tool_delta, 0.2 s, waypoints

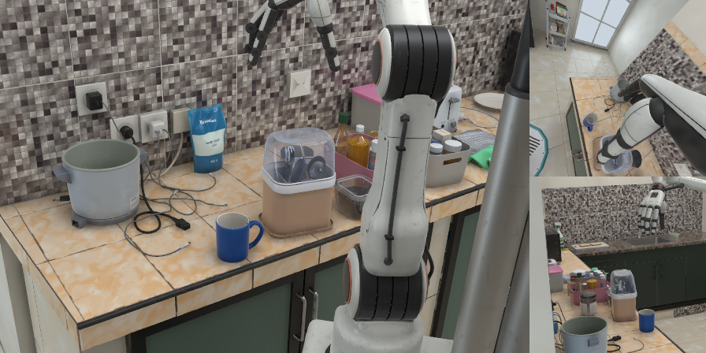R 68 344 1228, 0 100 0, -98 0 20, 136, tips 21 -15 175, 30 148 177, 6 149 178, -18 150 173, -40 147 146. Camera 836, 1 44 90, 100 -3 0

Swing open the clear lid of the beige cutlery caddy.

R500500500i499500500m500498500
